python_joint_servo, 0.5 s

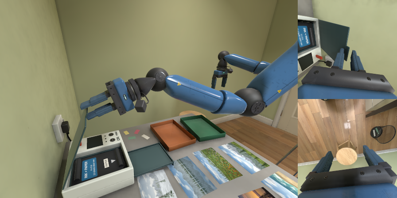R joints -23 47 60 0 -107 23, 637 20 884, 0 0 -100, 0 100 0, 94. L joints 68 35 77 -27 -44 -64, 290 937 1011, 4 95 -31, 2 30 95, 24. Torso joints 606. Camera -99 914 1176, 86 -36 -36, -39 -92 -1
right.servo_j([-0.399, 0.821, 1.048, 0.000, -1.868, 0.399])
right.gripper.move(0.094)
left.servo_j([1.194, 0.615, 1.338, -0.473, -0.767, -1.114])
left.gripper.move(0.024)
torso.move(0.606)

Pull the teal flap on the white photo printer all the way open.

left.servo_j([1.285, 0.913, 0.848, -0.261, -0.517, -1.308])
